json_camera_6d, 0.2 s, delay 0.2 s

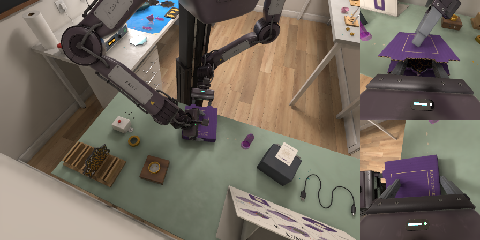R 99 32 821, 54 20 82, -11 98 -17, 108. L 102 -32 886, -12 99 -6, -99 -12 9, 66. Base. Camera 757, -1 -57 -82
{"right": {"position": [0.099, 0.032, 0.821], "rotation": [0.837, -0.007, -0.546, -0.105, 0.979, -0.174], "gripper": 0.108}, "left": {"position": [0.102, -0.032, 0.886], "rotation": [-0.081, -0.066, -0.994, -0.989, -0.115, 0.089], "gripper": 0.066}, "base": [0.000, 0.000, 0.000]}

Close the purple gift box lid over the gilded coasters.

{"right": {"position": [0.097, 0.038, 0.818], "rotation": [0.837, 0.008, -0.548, -0.104, 0.984, -0.144], "gripper": 0.108}, "left": {"position": [0.103, -0.039, 0.878], "rotation": [-0.085, -0.053, -0.995, -0.989, -0.114, 0.091], "gripper": 0.066}, "base": [0.000, 0.000, 0.000]}
